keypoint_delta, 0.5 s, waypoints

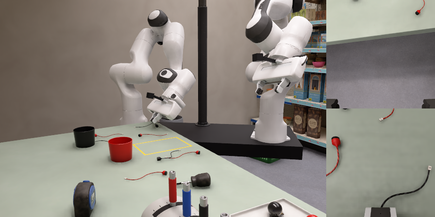R -51 332 1303, -63 67 -39, -52 0 85, 0. L 345 159 982, -51 78 -37, -36 19 91, 80. Camera 1223, -1 21 98, 100 3 0

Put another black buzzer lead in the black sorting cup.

R486411490502500499501500498 L500500500
